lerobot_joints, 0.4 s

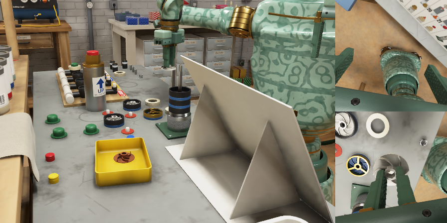R joints 127 88 -100 129 -125 125 -89, 369 -386 172, 0 -1 -100, -100 5 0, 16. L joints 133 39 -97 88 160 -129 96, 526 220 305, 0 0 -100, 0 -100 0, 110. Torso joints 233. Base. Camera 1263 372 430, -71 -61 -36, -65 76 1
{"right_j1.pos": 127.0, "right_j2.pos": 87.6, "right_j3.pos": -99.9, "right_j4.pos": 128.8, "right_j5.pos": -124.6, "right_j6.pos": 125.4, "right_j7.pos": -89.4, "right_grip.pos": 14, "left_j1.pos": 132.9, "left_j2.pos": 39.0, "left_j3.pos": -97.1, "left_j4.pos": 87.7, "left_j5.pos": 159.6, "left_j6.pos": -129.3, "left_j7.pos": 96.5, "left_grip.pos": 100, "t1.pos": 232.5, "forward.pos": 0.0, "left.pos": 0.0, "turn_left.pos": 0.0}

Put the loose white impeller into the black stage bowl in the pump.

{"right_j1.pos": 130.6, "right_j2.pos": 69.0, "right_j3.pos": -99.3, "right_j4.pos": 119.3, "right_j5.pos": -116.7, "right_j6.pos": 124.0, "right_j7.pos": -81.4, "right_grip.pos": 0, "left_j1.pos": 132.6, "left_j2.pos": 39.0, "left_j3.pos": -97.0, "left_j4.pos": 87.7, "left_j5.pos": 159.4, "left_j6.pos": -129.1, "left_j7.pos": 96.3, "left_grip.pos": 100, "t1.pos": 233.8, "forward.pos": 0.0, "left.pos": 0.0, "turn_left.pos": 0.0}
